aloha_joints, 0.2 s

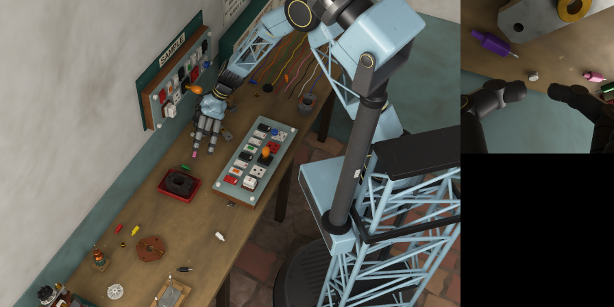R joints -29 41 8 110 60 25 165, 554 496 834, -5 51 -86, -99 7 10, 25, tips 0 -25 158, 30 125 157, 0 23 160, -30 124 157. Torso joints 465. Camera -799 734 2347, 61 -17 -77, -26 -97 1
[-0.505, 0.723, 0.132, 1.924, 1.054, 0.442, 2.874, 0.16, 0.000, -0.025, 0.158, 0.030, 0.125, 0.157, 0.000, 0.023, 0.160, -0.030, 0.124, 0.157, 0.465]

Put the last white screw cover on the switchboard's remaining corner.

[-0.493, 0.742, 0.151, 1.917, 1.074, 0.419, 2.844, 0.16, 0.000, -0.025, 0.158, 0.030, 0.125, 0.157, 0.000, 0.023, 0.160, -0.030, 0.125, 0.157, 0.464]
